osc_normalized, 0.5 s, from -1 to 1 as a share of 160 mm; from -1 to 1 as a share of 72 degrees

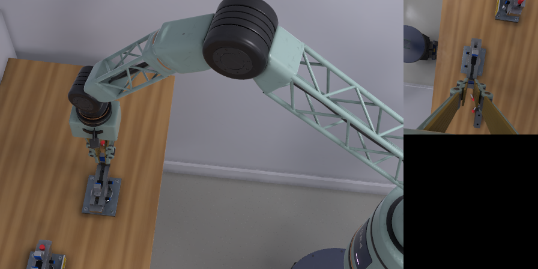R 893 -186 124, -1 0 -100, 100 0 -1, 17. Base. Camera 635 586 1645, -1 -50 -87, -99 -9 6

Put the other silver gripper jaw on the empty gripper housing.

[-0.005, 0.023, -0.044, -0.001, -0.007, 0.000, 1.00, 0.000, 0.000, 0.000]
